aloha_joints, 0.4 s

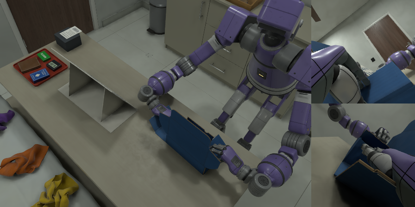R joints 57 27 -13 67 99 -89 -89, 507 -143 -9, 3 54 -84, 0 84 54, 30, tips 56 104 74, 26 144 97, 4 154 101, -15 144 99. L joints 59 25 -12 72 119 -85 -81, 521 100 107, 3 -82 -58, -2 58 -82, 48, tips 15 9 123, 21 -54 126, 4 -54 125, -13 -55 121. Torso joints 389. Base. Camera 1121 340 1121, -45 -45 -77, -73 69 3
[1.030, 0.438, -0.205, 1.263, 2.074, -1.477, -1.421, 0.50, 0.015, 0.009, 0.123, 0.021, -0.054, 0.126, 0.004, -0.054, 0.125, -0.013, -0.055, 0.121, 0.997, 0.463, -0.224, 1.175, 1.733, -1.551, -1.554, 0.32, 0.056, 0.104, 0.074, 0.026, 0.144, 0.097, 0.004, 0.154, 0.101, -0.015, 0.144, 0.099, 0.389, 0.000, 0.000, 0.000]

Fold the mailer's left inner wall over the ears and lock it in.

[1.096, 0.511, -0.365, 1.402, 1.872, -1.381, -1.256, 0.49, 0.016, 0.008, 0.123, 0.021, -0.055, 0.126, 0.003, -0.054, 0.125, -0.012, -0.056, 0.122, 1.002, 0.462, -0.241, 1.153, 1.703, -1.543, -1.546, 0.28, 0.056, 0.104, 0.074, 0.030, 0.136, 0.104, 0.004, 0.154, 0.102, -0.024, 0.138, 0.103, 0.389, 0.000, 0.000, 0.000]
